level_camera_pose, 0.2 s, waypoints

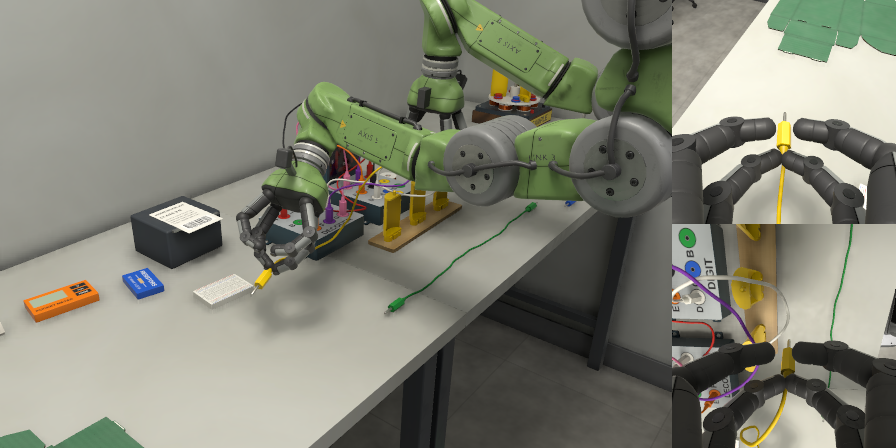R 168 389 1079, -3 100 3, 79 5 -61, 12, tips 18 -14 131, 18 14 130, -18 7 143, -18 -6 143. L -95 434 784, -33 64 -69, -92 -4 40, 12, tips 18 14 131, 18 -14 130, -18 -8 145, -18 5 143. Base. Camera 560, 0 43 90, 100 0 0
R542597520497600503579505439012t500500500i500500500m500500500r500500500 L476609446467564431408496540012t500500500i500500500m500500500r500500500 B500500500

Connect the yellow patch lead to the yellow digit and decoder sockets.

R541592529490599498575506434012t500500499m500487492r500510495 L475601456469567432408496539012t500501499m500513494r500494497
